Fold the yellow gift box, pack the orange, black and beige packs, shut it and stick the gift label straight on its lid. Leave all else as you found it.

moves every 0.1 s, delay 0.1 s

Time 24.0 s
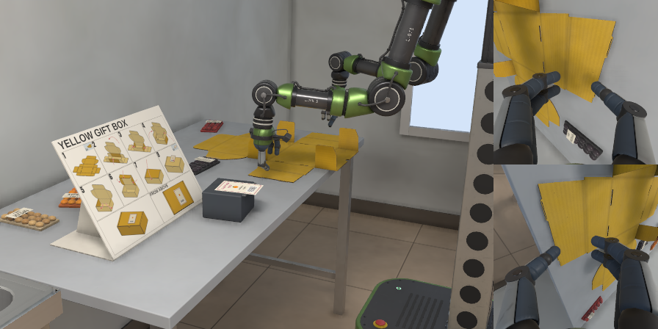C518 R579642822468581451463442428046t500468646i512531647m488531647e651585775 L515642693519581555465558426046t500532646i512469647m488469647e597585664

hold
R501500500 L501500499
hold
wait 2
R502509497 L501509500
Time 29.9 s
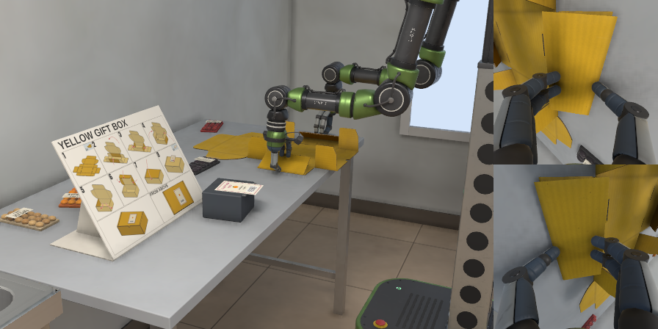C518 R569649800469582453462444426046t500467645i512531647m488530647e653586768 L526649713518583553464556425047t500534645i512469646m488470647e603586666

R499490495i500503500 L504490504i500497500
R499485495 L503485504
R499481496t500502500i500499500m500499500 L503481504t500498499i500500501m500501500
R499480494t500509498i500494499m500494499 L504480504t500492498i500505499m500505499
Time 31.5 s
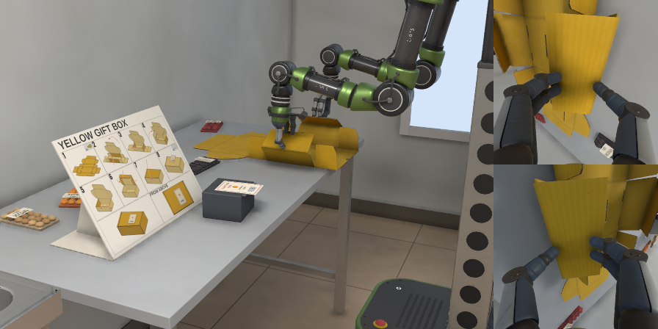C518 R566630793468582452462443427045t500466645i512528646m488529646e653586767 L529630720519582554464557426047t500535645i512471646m488471646e603586667

R506462510i500504501 L496462489t500499500i500496500m500497500
R504474506m500502500 L498473493
R503485503i500501500 Lt500501500
hold
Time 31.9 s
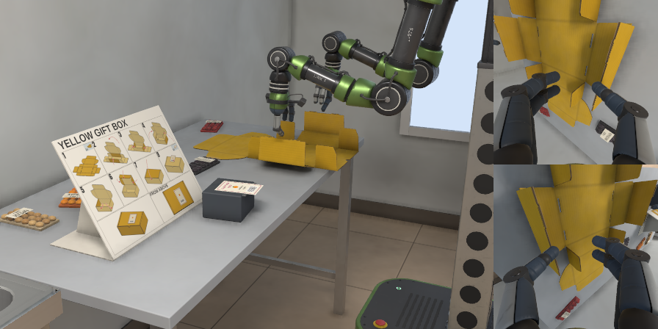C518 R568619796468582452463442427049t500466646i512533647m488532647e651586769 L528619716519582554465557426048t500533645i512468646m488468646e601586667

hold
hold
hold
hold
hold
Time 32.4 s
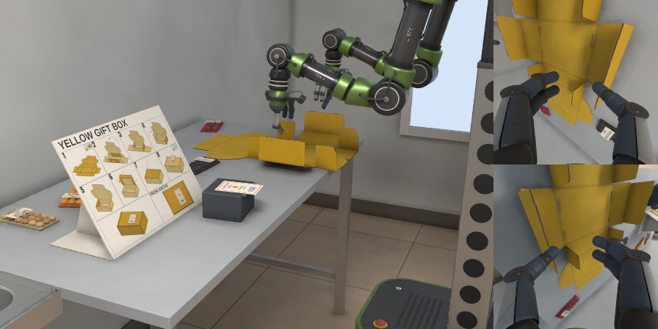C518 R568617797468582452463442427049t500466646i512533647m488532646e651585769 L528617716519582554465557426049t500534645i512467646m488468646e600586668

R498505493498511500500t500503499i500498500m500498500 L506503499504489498500t500492500i500508500m500508500
R496510487496522501500t500508498i500495499m500495499 L512506498507478496500t500497500i500502500m500502500
R495514481494530501500t500504499i500497500m500498500 L518508497510469493500t500488497i500509498m500509498
R496514479493533501500t500499500i500499500 L520508497511465492500t500495500i500504500m500505500
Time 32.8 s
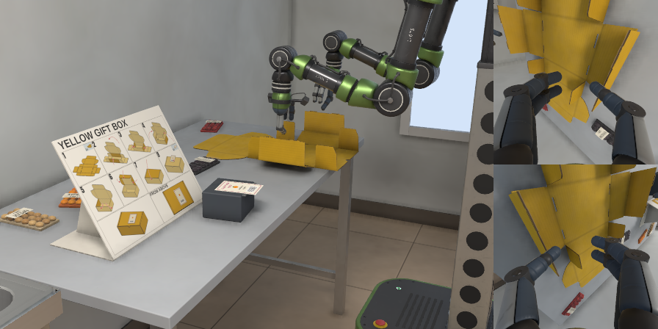C518 R567619795462580454454441434042t500471645i512530646m488530646e652586768 L529619716514579560476561425041t500530645i512471646m488472646e603586666

R496514478492534500500i500501501m500502501 L521508498511464490500
R495515479492535499500i500501500 L520508499510464490500t500498501i500502501m500503501
R495515479491535498500 L520507499509464489500i500504501
R494515480491535497500 L520506499509465488500t500495499i500504499m500504499
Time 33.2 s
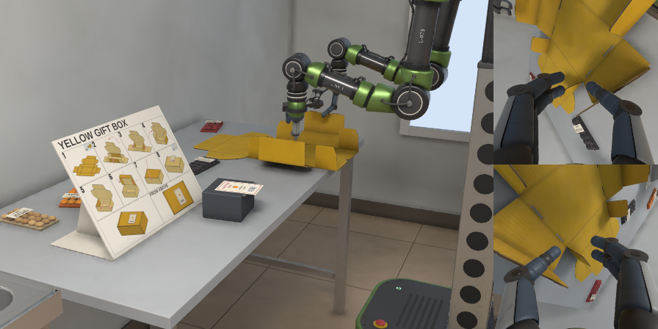C518 R565624788447577465434436460045t500468645i512530647m488531647e658587764 L535621716495571570511570430030t500524645i512476646m488477646e614587662

R496514480491534496500 L521506498509465487500t500484494i500512496m500513496
R496513479491534495500 L521506498509465487500t500496499i500503499m500503499
R496513479491534494500 L521506498509465487500t500492497i500508498m500507498
R496513479491534493500 L520506499509465486500t500509503i500495502m500494502
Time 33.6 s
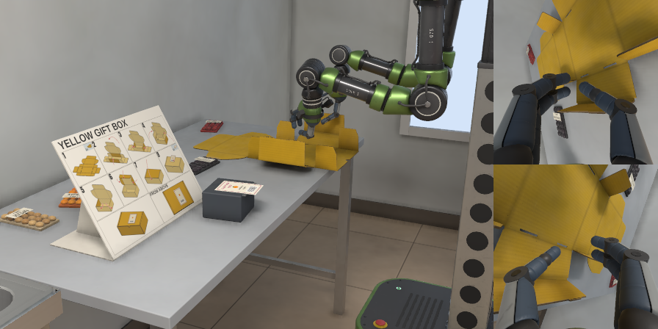C518 R563628782439577480422437494045t500468645i512531647m488531647e662587761 L541623716477566572545573448013t500514642i512483644m488485644e625587658

R495513480490534493500 L520505499509465486500t500508503i500495502
R495512480490533493500 L520505499508465485500m500494502
R495512481490533493500 L519504499508465485500
R495511481490533492500 L519504499508465484500
